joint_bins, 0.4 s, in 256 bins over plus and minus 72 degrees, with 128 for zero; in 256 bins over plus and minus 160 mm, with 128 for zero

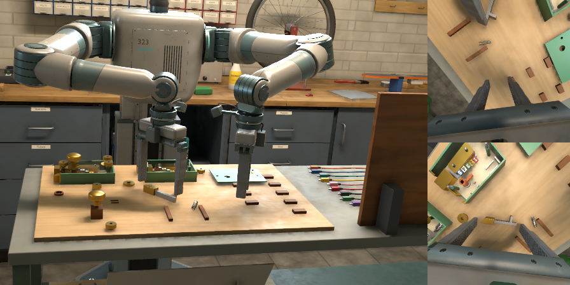R joints 88 23 -94 100 -93 85 -51, 592 -56 931, 0 0 -100, 79 61 0, 122. L joints 97 25 -106 82 -82 78 -58, 692 143 950, 0 0 -100, -92 39 0, 52. Torso joints 724. Base. Camera 2021 -291 1481, -93 24 -28, 23 97 7

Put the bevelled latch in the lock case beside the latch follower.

126 128 127 127 126 126 128 244 128 128 128 128 128 128 128 103 128 128 128 128
